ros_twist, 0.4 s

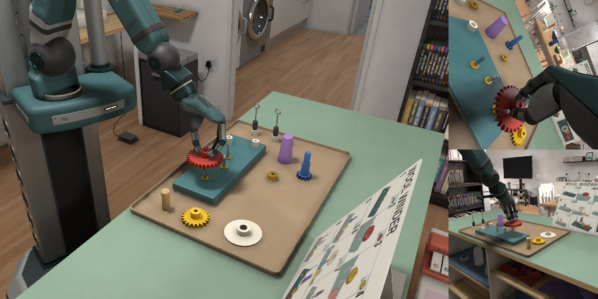R 485 196 114, 17 -19 -97, 74 67 0, 15, tips 15 27 125, 21 57 125, 4 57 126. Camera 1184 -316 640, -67 54 -52, 61 79 4

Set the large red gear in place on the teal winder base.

twist: {linear: {x: 0.000, y: 0.000, z: -0.019}, angular: {x: 0.01, y: -0.02, z: -0.01}}
gripper: {position: 0.000}
thumb: {thumb_x: 0.000, thumb_y: 0.000, thumb_z: 0.000}
index: {index_x: 0.000, index_y: 0.000, index_z: 0.000}
middle: {middle_x: 0.000, middle_y: 0.000, middle_z: 0.000}
